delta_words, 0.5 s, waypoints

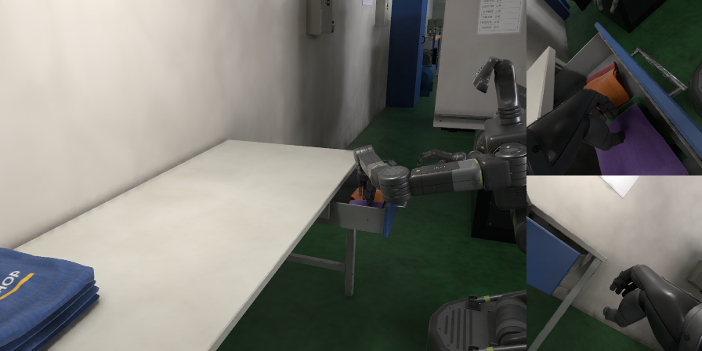R 730 666 1935, -65 71 27, -64 -71 29, 34, tips 15 22 124, 21 72 126, 4 72 125, -12 71 122, -27 74 109. L 411 694 1638, -6 99 -13, -41 -15 -90, 32, tips 15 -23 125, 21 -70 126, 4 -70 125, -12 -71 121, -27 -73 110. Base. Camera 1405, -1 33 94, 100 3 0

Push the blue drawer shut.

R right 0 open 1t500500500i500500500m500500500r500499500l500500500 L left 6 up 187 near 13 tipnear 1 ccw 2 close 1t500500500i500499500m500500500r500500500l500500500 B500500500
